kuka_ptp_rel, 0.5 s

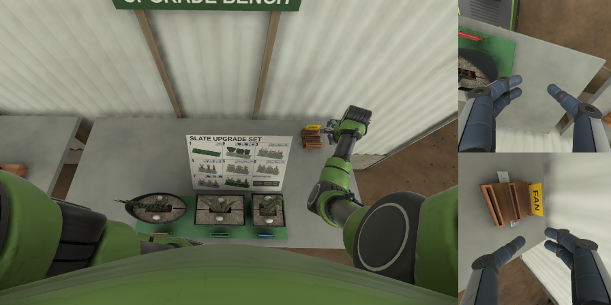R joints 27 18 77 -6 -96 -23, 601 -475 130, 60 -12 -79, 80 -1 60, 30, tips 0 -24 146, 12 24 147, -12 23 147. L joints 78 -24 136 -7 -74 -155, 148 502 215, 15 1 -99, -17 99 -2, 40, tips 0 29 146, 12 -28 146, -12 -28 147. Torso joints 757. Base. Camera 94 0 941, 43 1 -90, 2 -100 0

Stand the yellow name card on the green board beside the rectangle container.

R: PTP_REL {A1 -3.25, A2 7.38, A3 -15.80, A4 2.14, A5 5.60, A6 0.70}
R: GRIP(26.7)
R: SET_thumb({thumb_x 0.0, thumb_y -0.3, thumb_z 0.3})
R: SET_index({index_x 0.0, index_y -1.1, index_z -0.5})
R: SET_middle({middle_x 0.0, middle_y 0.2, middle_z 0.3})
L: PTP_REL {A1 0.29, A2 -0.04, A3 0.05, A4 0.23, A5 0.04, A6 -0.25}
